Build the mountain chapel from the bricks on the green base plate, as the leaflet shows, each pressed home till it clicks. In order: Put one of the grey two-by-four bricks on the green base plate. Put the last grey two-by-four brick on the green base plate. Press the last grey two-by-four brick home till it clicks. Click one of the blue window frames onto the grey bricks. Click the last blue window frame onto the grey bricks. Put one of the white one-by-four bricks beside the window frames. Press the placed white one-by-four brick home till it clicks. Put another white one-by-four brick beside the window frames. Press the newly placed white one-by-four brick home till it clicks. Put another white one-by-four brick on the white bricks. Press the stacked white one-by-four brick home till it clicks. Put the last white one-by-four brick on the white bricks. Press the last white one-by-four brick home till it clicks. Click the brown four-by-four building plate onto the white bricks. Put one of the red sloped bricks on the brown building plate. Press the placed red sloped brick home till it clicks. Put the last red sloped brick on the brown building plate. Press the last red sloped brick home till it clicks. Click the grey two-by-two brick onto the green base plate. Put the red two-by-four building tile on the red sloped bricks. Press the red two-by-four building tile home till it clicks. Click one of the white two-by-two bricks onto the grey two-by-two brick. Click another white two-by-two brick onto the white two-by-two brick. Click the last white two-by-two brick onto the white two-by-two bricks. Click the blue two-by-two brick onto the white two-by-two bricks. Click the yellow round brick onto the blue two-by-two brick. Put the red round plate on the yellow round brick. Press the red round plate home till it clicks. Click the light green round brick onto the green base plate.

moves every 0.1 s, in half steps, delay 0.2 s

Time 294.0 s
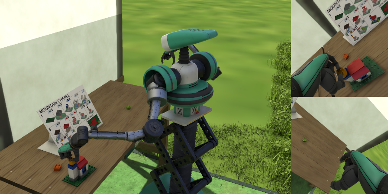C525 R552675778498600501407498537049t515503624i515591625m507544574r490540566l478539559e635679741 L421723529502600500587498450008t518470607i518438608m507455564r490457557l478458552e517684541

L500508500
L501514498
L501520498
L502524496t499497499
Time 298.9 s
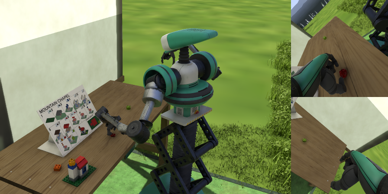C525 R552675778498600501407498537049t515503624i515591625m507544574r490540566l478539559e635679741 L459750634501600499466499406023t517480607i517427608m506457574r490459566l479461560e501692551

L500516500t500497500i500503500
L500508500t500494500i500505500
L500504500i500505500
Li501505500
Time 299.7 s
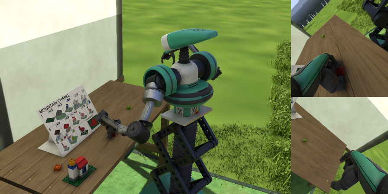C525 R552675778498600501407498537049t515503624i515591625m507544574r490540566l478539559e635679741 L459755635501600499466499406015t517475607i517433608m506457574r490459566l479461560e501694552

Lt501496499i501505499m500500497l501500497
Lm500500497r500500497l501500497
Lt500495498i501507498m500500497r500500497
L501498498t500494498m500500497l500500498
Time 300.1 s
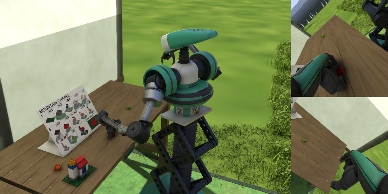C525 R552675778498600501407498537049t515503624i515591625m507544574r490540566l478539559e635679741 L459755635501600499466499406015t517475606i517433607m506457572r490459564l479461558e501694552

L500476496501498498500i501508497m500500497r500500497l500500498
L495450487501494498500
L485432462500486500500t500493497m500500497r500499497l500499498
L476430431500476500500
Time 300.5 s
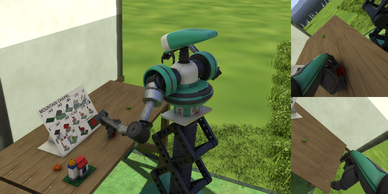C525 R552675778498600501407498537049t515503624i515591625m507544574r490540566l478539559e635679741 L459753634501600499466499406015t517475607i517434608m506457568r490460560l479461555e501693552

L468440405500466500500m500500497l500499498
L461450391500458500500i502509496m500499498r499499499
L457460382500454500500
L456464379498450499500
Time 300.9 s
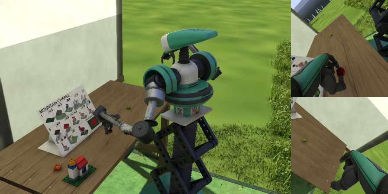C525 R552675778498600501407498537049t515503624i515591625m507544574r490540566l478539559e635679741 L454740622501600500481500402015t517475607i517434608m506456565r491459557l479460552e509689546

L456468379498448499500m500499499r500499499l500499499
L456468379498446499500
L457470377498446499500
L457470377498444499500e525490494
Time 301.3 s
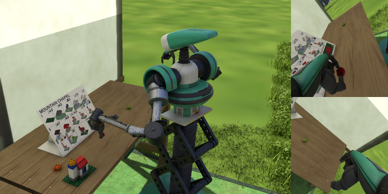C525 R552675778498600501407498537049t515503624i515591625m507544574r490540566l478539559e635679741 L447733601501600500511500401015t517475607i518434608m506456563r490458557l478459552e522689544

L456470379499444502500e517488493
L456468379499444502500
L458468380500446500500
L456468379498450499500
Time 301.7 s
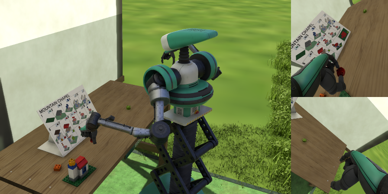C525 R552675778498600501407498537049t515503624i515591625m507544574r490540566l478539559e635679741 L437725574501600500552500414016t517475607i518434608m506455562r490457556l478458551e527687543

L456470379497454501500
L456472379497456501500
L461484388499462502500
L466498404500470500500
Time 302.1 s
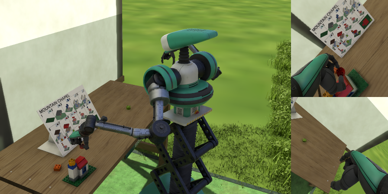C525 R552675778498600501407498537049t515503624i515591625m507544574r490540566l478539559e635679741 L428719550501600500578499438016t517475607i518434608m506455562r490457556l478458551e525685541

L477520438498482499500
L488534470
L497528492497498501500e502502501
L501512498
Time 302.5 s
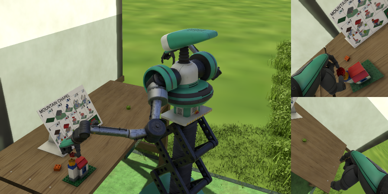C525 R552675778498600501407498537049t515503624i515591625m507544574r490540566l478539559e635680741 L421718531501600500589499455016t517475607i518434608m506455562r490457556l478458551e519683540

hold
hold
L498502499
L498506499501500498500
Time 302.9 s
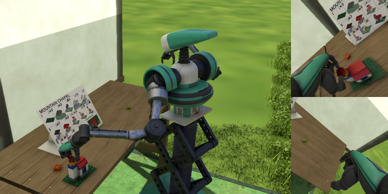C525 R552675778498600501407498537049t515503624i515591625m507544574r490540566l478539559e635679741 L421722530501600499590499456016t517475607i518434608m506455562r490457556l478458551e519683540

L498508499
L499506502
L500504500
Lt500495497i501507497
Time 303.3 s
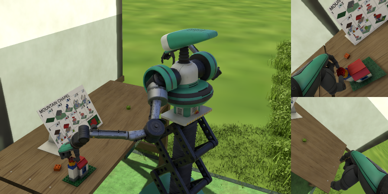C525 R552675778498600501407498537049t515503624i515591625m507544574r490540566l478539559e635679741 L420723529502600500590498456016t517475607i518434608m506455562r490457556l478458551e519683540

Lt500498499i500502499
Lt500501500i500499500
L500500500t500502500
Lt500503500i500498500
Li500496500m500501503r500501502l500501501
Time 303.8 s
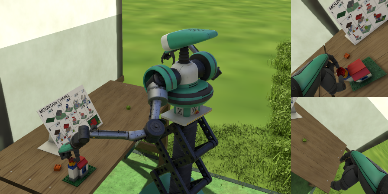C525 R552675778498600501407498537049t515503624i515591625m507544574r490540566l478539559e635679741 L420723529502600500590498456016t517475607i518433608m506455562r490457556l478458551e519683541

Lt499500500i499497500m500501506r500503503l501503503
Lr500502506l501502505
Lm500500506r500501504
L502496501500502500500m500500506r500500503l500500502
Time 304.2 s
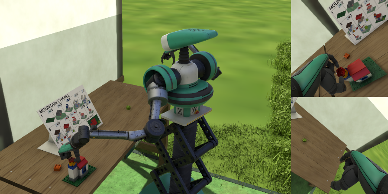C525 R552675778498600501407498537049t515503624i515591625m507544574r490540566l478539559e635679741 L420723529502600500590498456020t517477607i518430608m506456565r490459558l478460552e519683541

L502494501t501497500i500503500m500501505r500500505l500500504
Lt500498499i500502499r500500504
Lt501496498i501504498m500500499r500500501l501500502
Lt500499500i500501500m500500501r500500501l501500501
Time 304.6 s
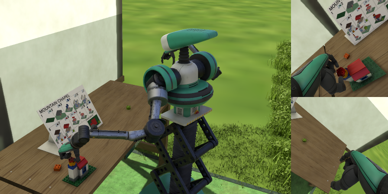C525 R552675778498600501407498537049t515503624i515591625m507544574r490540566l478539559e635679741 L421723530502600500590498455019t516476607i517430608m506456572r490460562l478461556e519683541

Lt500499500i500503500m500499500r500499500
Lt500501501i500501501m500500501r500500501l500500501
Lt500499500i500502500
Lt501496499i501504499m500500498r500500498l500500498
Lt500499500i500499500m500500501r499500500l501500500
Li500499500m500500501r500500501l500500501
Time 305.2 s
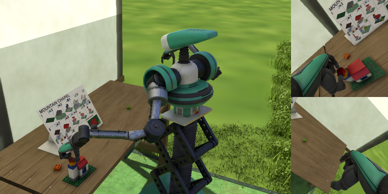C525 R552675778498600501407498537049t515503624i515591625m507544574r490540566l478539559e635679741 L421723530502600500589498455013t517473607i517434608m506456574r490460566l479461560e519683541

L500502500t500499501i500502501l500500501
Lt500496500i500504500
L500502500i500505500
L502502501t500499500i500501500
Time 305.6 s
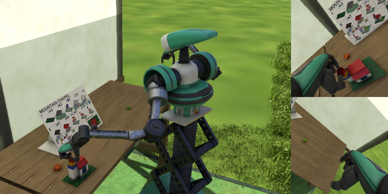C525 R552675778498600501407498537049t515503624i515591625m507544574r490540566l478539559e635679741 L421723530502600500589498455012t517472606i518434607m506457574r490460566l479461560e519683541

L500504500t501498498i501503498m500500499r500500499l500500499
L501510498t501495497i501505497m500500497r500500497l501500497
L501518498i501505498
L502524496t501494498i501506498m500500497r500500497l501499497
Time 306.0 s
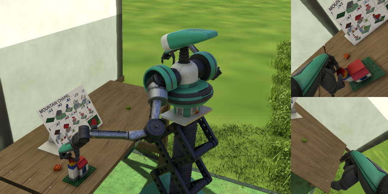C525 R553675778498600501407498537049t515503624i515591625m507544574r490540566l478539559e635679741 L421723530501600500589499455008t517470606i518437607m506457574r490460566l479461559e519683541

L502526496500500500500t501493498i501507498m500500497r500500497l501500497
L502524496m500500497r500500497l500500498
Lm500500497r500500497l500500498
L500524496m500500497r500500497l500500498
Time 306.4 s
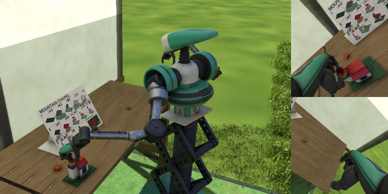C525 R553675778498600501407498537049t515503624i515591625m507544574r490540566l478539559e635679741 L421724530500600500589500455007t517469605i518437606m506456569r490460562l479461555e519684541

hold
Lm500500497r500499498l500499498
L499516497
L499508497t501495499i501505499
L500502500t500498499i500502499m500500501r500501500l500501501
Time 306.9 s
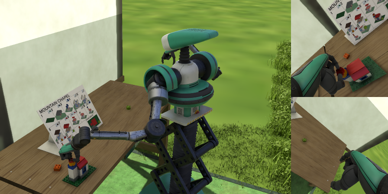C525 R553675778498600500407498537049t515503624i515591625m507544574r490540566l478539559e635680741 L421724530500600500589500455007t517469605i518437606m506456566r491460559l479461553e519684541

L500498500t500501500i500499500m500500502r500501501l500501501
L500496500t500502500i500498500
L499490502i500498500
L500470504t500502500m500500501r500500501l501500501
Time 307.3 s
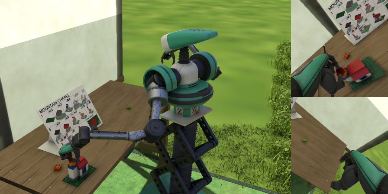C525 R552675778498600501407498537049t515503624i515591625m507544574r490540566l478539559e635680741 L421724530501600500589499455008t517469606i518437607m506456565r491460558l478461553e519684541

L499448511m500500504r500500502l501501502
L499430535i499499501m500500506r499499505l500500505
L499420562m500500506l500500504e493500501
L498420588t500501501m500500504e489506504
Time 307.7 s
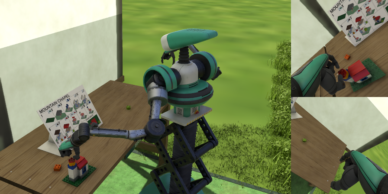C525 R552675778498600501407498537049t515503624i515591625m507544574r490540566l478539559e635679741 L421718531501600500589499455011t517472606i518435607m506457567r491460560l479461554e519682540

L495428602r500500502l500500502
L497436612r500500502
L497440614l500500502
L497444616m500500501r500500501
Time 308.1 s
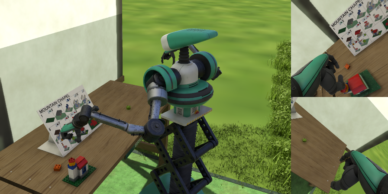C525 R552675778498600501407498537049t515503624i515591625m507544574r490540566l478539559e635680741 L420703547501600499590499455012t517472606i517434608m506457573r490459564l479461558e518682540

L497444616
L497444616
L497446618
L497446618e434462504
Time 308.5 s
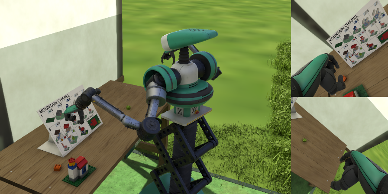C525 R552675778498600501407498537049t515503624i515591625m507544574r490540566l478539559e635679741 L419691570501600499590499456012t517473607i517434608m506457574r490460566l478461560e512680540

L496446615e431454505
L497454607
L500466598
L499484575
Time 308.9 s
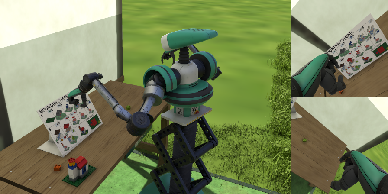C525 R552675778498600501407498537049t515503624i515591625m507544574r490540566l478539559e635679741 L419680594501600499590499456012t517473607i517434608m506457574r490460566l478461560e499672540

L498502550
L500508524
hold
hold
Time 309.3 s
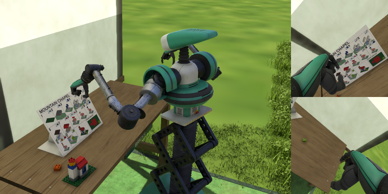C525 R552675778498600501407498537049t515503624i515591625m507544574r490540566l478539559e635679741 L418676610501600499590499456012t517473607i517434608m506457574r490460566l478461560e489666543

hold
B500500502
B499501507
B498502515
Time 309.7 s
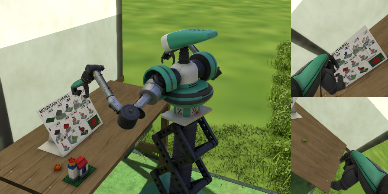C525 R552675778498600501407498537049t515503624i515591625m507544574r490540566l478539559e635679741 L418677611501600499590499456012t517473607i517434608m506457574r490460566l478461560e489666543

B497504524
B495505532
B494506540
B493507547
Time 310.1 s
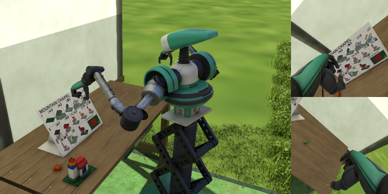C525 R545675776498600500405498532049t515503624i515591625m507544574r490540566l478539559e630680743 L420676603501600499592499460012t517473607i517434608m506457574r490460566l478461560e492666539

B492508555
B491509561
B490509567
B490510572
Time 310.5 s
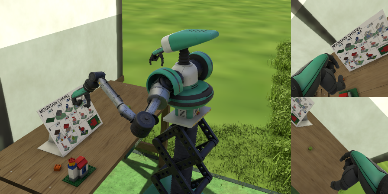C525 R526675766498600500402498519049t515503624i515591625m507544574r490540566l478539559e616680746 L426677578501600499596499473012t517473607i517434608m506457574r490460566l478461560e506666526

B489511577
L500500500 B488512581
B487512584
B487512586
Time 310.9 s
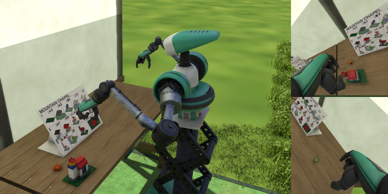C525 R501675749498600500400498498049t515503624i515591625m507544574r490540566l478539559e594679747 L442677543501600500600499494012t517473607i517434608m506457574r490460566l478461560e530666510

B487512587
B487512588
B486512588
B487512588
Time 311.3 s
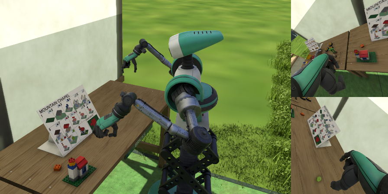C525 R479675725498600500403498477049t515503624i515591625m507544574r490540566l478539559e567679743 L466677511501600500599499516012t517473607i517434608m506457574r490460566l478461560e563666497

B487512586
B488512583
B488512579
B489511575
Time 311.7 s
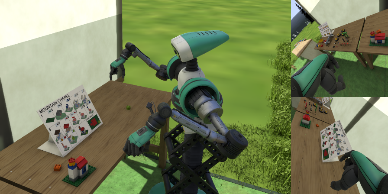C525 R460675688499600499413498450049t515503624i515591625m507544574r490540566l478539559e542679732 L506677480501600500591499542012t517473607i517434608m506457574r490460566l478461560e599666492

B489510571
B490509565
B492508559
B493507552
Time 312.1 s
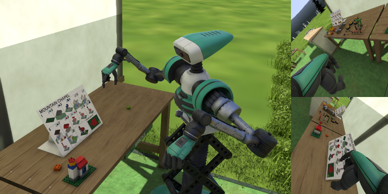C525 R452675658499600499426498433049t515503624i515591625m507544574r490540566l478539559e523679717 L541677463501600500580499560012t517473607i517434608m506457574r490460566l478461560e630666496

B494507545
B494506537
B496504529
B497503521
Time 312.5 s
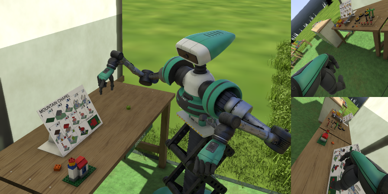C525 R450675639499600499435498424049t515503624i515591625m507544574r490540566l478539559e511679704 L564677458501600500571499570012t517473607i517434608m506457574r490460566l478461560e652666502

B498502513
hold
hold
hold
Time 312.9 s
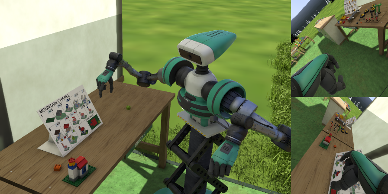C525 R451675628499600499440498420049t515503624i515591625m507544574r490540566l478539559e507679698 L576677456501600500566499575012t517473607i517434608m506457574r490460566l478461560e660666506

hold
hold
R508496521i500498499
R513496546500498500500t500503496i500492490
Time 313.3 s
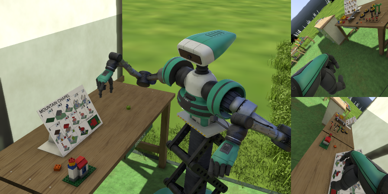C525 R451675629499600499440498420049t515503624i515591625m507544574r490540566l478539559e507679698 L576677456501600500566499575012t517473607i517434608m506457574r490460566l478461560e661666506

R520516574500496500500t501509489i501488483
R523540591500494500500t501511483i501490485
R528558604501494498500t501510486i502491492e581558517
R530564610503494499500t500510492i501490498e587550517
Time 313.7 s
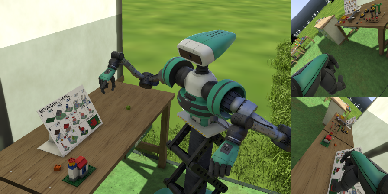C525 R453675637498600498441498419039t515508620i515581616m507544574r490540566l478539559e512683700 L576677456501600500566499575012t517473607i517434608m506457574r490460566l478461560e661666506

R531566612503492499500t501510498i501495500e591534524
R529566611503492499500t500505499i500495500e586526519
R529566611503492499500i500496500e584512523
R530566610501490498500e577506519
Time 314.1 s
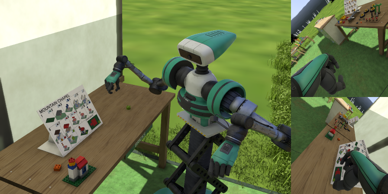C525 R460690661499600498445498416019t517523607i517570608m507544574r490540566l478539559e530694703 L576677456501600501566499575012t517473607i517434608m506457574r490460566l478461560e661666506

R530566610501490498500t500501500i500498500e565506511
R528564609500490500500t501504500e562494514
R530566610502490501500t501500500i500499500e555488515
R529566611503492499500t501502499i501497499m500500499r500500499l501501499
